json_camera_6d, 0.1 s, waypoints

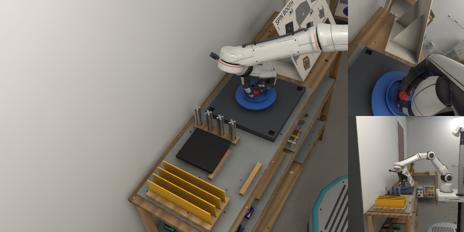R 321 -99 1476, 14 66 73, 78 -54 33, 18, tips 19 49 176, 33 89 177, 9 89 177, -14 57 91, -30 56 82. Base. Camera 1159, -15 -66 -74
{"arm": {"position": [0.321, -0.099, 1.476], "rotation": [-0.613, -0.523, 0.593, 0.777, -0.536, 0.330], "gripper": 0.018, "thumb": [0.019, 0.049, 0.176], "index": [0.033, 0.089, 0.177], "middle": [0.009, 0.089, 0.177], "ring": [-0.014, 0.057, 0.091], "little": [-0.030, 0.056, 0.082]}, "base": [0.000, 0.000, 0.000]}

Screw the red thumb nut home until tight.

{"arm": {"position": [0.322, -0.098, 1.477], "rotation": [-0.619, -0.513, 0.594, 0.769, -0.549, 0.328], "gripper": 0.018, "thumb": [0.018, 0.046, 0.177], "index": [0.034, 0.097, 0.178], "middle": [0.009, 0.090, 0.178], "ring": [-0.014, 0.057, 0.093], "little": [-0.030, 0.056, 0.084]}, "base": [0.000, -0.001, 0.000]}
